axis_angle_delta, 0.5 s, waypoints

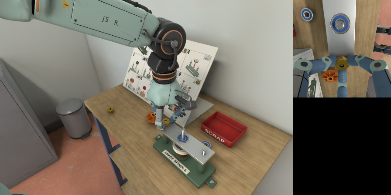R 441 -128 114, -1 1 -100, -85 53 1, 21, tips 0 -20 145, 16 10 145, -15 9 144. Base. Camera 183 -404 486, 47 65 -59, 77 -63 -9

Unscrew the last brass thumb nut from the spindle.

position: 0.0 -0.1 0.1; rotation: -0.01 0.01 -1.00 28.8; gripper: 2.6; thumb: 0.0 -0.3 0.0; index: 0.3 0.2 0.0; middle: -0.3 0.2 0.0
base: 0.0 0.0 0.0
